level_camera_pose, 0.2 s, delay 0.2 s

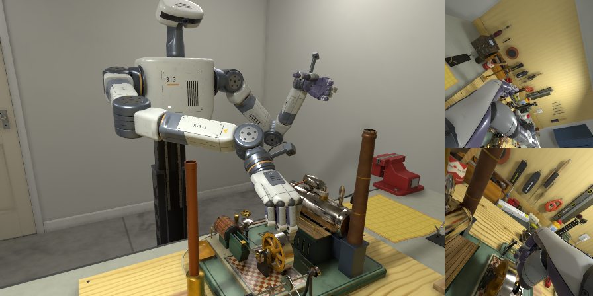R 135 327 520, 8 98 -20, 40 -21 -89, 0, tips 21 44 81, 17 52 126, 6 44 75, -10 40 67, -22 39 60. L 288 26 927, -60 -11 -79, -76 -24 61, 96, tips 15 12 123, 21 -106 124, 4 -106 125, -13 -107 122, -28 -104 102. Camera 462, 0 26 97, 100 0 0
R534582380508598480540479411000t500500500i500500500m500500500r500500500l500500500 L572506482440489421424476561096t500500500i500500500m500500500r500500500l500500500

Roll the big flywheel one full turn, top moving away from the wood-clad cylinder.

R525584396515593465538462416000i501496499m500499500l501500501
